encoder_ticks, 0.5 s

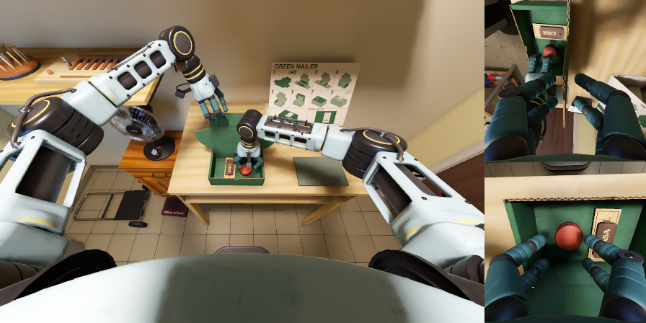R joints 69 16 -90 80 71 -80 -24, 477 -22 949, 1 1 -100, 2 100 1, 48, tips 19 -32 131, 19 32 131, -19 32 131, -19 -32 131. L joints 82 27 -75 69 99 -87 -138, 561 80 1134, -8 -37 -92, 100 -1 -8, 23, tips 19 20 131, 19 -20 131, -19 -18 131, -19 20 131. Torso joints 838. Base. Head 0 58. Camera 124 1 1523, 53 0 -85, 0 -100 0
2835,2230,1019,2956,2854,1138,1780,48,19,-32,131,19,32,131,-19,32,131,-19,-32,131,2987,2352,1198,2832,3171,1054,473,23,19,20,131,19,-20,131,-19,-18,131,-19,20,131,838,0,0,2048,2049,2707

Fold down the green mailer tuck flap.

2804,2491,1067,3178,2891,1201,1721,50,18,-33,131,19,32,131,-19,32,131,-19,-33,131,2988,2354,1193,2833,3174,1060,473,8,19,12,131,19,-11,131,-19,-7,131,-19,11,131,838,0,0,2048,2049,2707
